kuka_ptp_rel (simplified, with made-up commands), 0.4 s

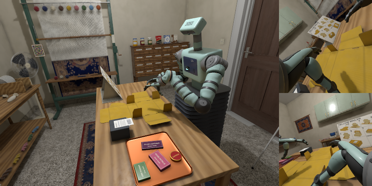R joints -19 20 0 138 79 -43 31, 356 -156 126, 27 89 -37, 95 -19 26, 81, tips 13 -31 89, 18 110 90, 3 110 91. L joints 44 37 -36 129 62 -93 58, 448 45 139, 16 -13 -98, -75 63 -21, 81, tips 13 31 89, 18 -110 90, 3 -110 91. Torso joints 212. Base. Camera 788 1000 576, -22 -90 -39, -96 26 -6

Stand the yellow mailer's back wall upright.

R: PTP_REL {A1 -0.22, A2 -0.83, A3 -1.00, A4 0.02, A5 -1.13, A6 0.15, A7 -0.34}
R: SET_thumb({thumb_x -0.1, thumb_y -0.1, thumb_z 1.0})
R: SET_index({index_x 0.1, index_y -2.3, index_z 2.3})
R: SET_middle({middle_x -0.1, middle_y -1.5, middle_z 1.6})
L: PTP_REL {A1 5.49, A2 -6.54, A3 -3.98, A4 -5.40, A5 -0.82, A6 -10.02, A7 12.15}
L: SET_thumb({thumb_x 0.0, thumb_y -6.7, thumb_z 4.6})
L: SET_index({index_x 0.0, index_y 3.4, index_z 2.4})
L: SET_middle({middle_x 0.0, middle_y 5.2, middle_z 3.7})
